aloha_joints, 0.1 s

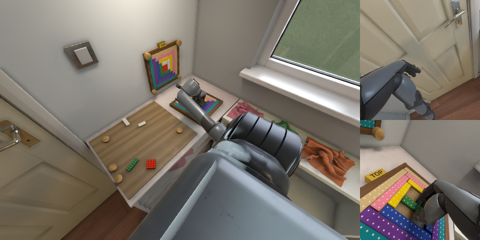R joints -1 29 15 89 -7 -86 75, 423 -620 31, 1 0 -100, 0 -100 0, 17, tips 17 29 123, 25 63 125, 6 62 125, -14 43 56. L joints 1 45 24 119 49 -90 5, 495 471 236, 0 0 -100, -100 0 0, 96, tips 17 13 122, 29 -106 123, 6 -107 125, -18 -107 121. Torso joints 690. Base. Head -50 51. Camera 99 -59 639, 40 -49 -78, -77 -64 0
[0.012, 0.788, 0.412, 2.069, 0.862, -1.567, 0.093, 1.00, 0.017, 0.013, 0.122, 0.029, -0.106, 0.123, 0.006, -0.107, 0.125, -0.018, -0.107, 0.121, -0.016, 0.506, 0.269, 1.550, -0.126, -1.497, 1.316, 0.18, 0.017, 0.029, 0.123, 0.025, 0.063, 0.125, 0.006, 0.062, 0.125, -0.014, 0.043, 0.056, 0.690, 0.000, 0.000, 0.000, -0.878, 0.888]

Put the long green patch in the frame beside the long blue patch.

[0.012, 0.788, 0.412, 2.069, 0.862, -1.567, 0.093, 1.00, 0.017, 0.013, 0.122, 0.029, -0.106, 0.124, 0.006, -0.107, 0.125, -0.018, -0.107, 0.121, -0.018, 0.502, 0.267, 1.544, -0.128, -1.487, 1.321, 0.02, 0.018, 0.038, 0.121, 0.024, 0.056, 0.123, 0.006, 0.058, 0.123, -0.013, 0.043, 0.056, 0.690, 0.000, 0.000, 0.000, -0.876, 0.888]
